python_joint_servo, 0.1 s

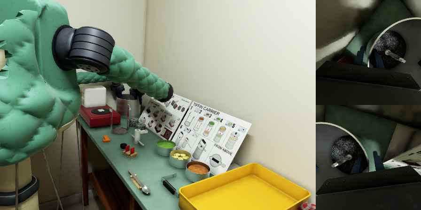R joints 65 19 -69 66 -133 81 58, 1016 -97 970, 30 -9 -95, -26 -97 0, 29. L joints 64 15 -60 55 -130 75 18, 1067 91 969, 30 -8 -95, -26 -97 0, 24. Torso joints 850. Base. Camera -616 -657 1442, 93 23 -27, 26 -96 7
right.servo_j([1.127, 0.339, -1.197, 1.158, -2.316, 1.414, 1.018])
right.gripper.move(0.029)
left.servo_j([1.109, 0.260, -1.044, 0.963, -2.262, 1.304, 0.317])
left.gripper.move(0.024)
torso.move(0.850)
base.move(0.000, 0.000, 0.000)

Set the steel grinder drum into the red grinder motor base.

right.servo_j([1.127, 0.338, -1.197, 1.156, -2.316, 1.414, 1.017])
right.gripper.move(0.000)
left.servo_j([1.109, 0.259, -1.044, 0.961, -2.261, 1.303, 0.316])
left.gripper.move(0.000)
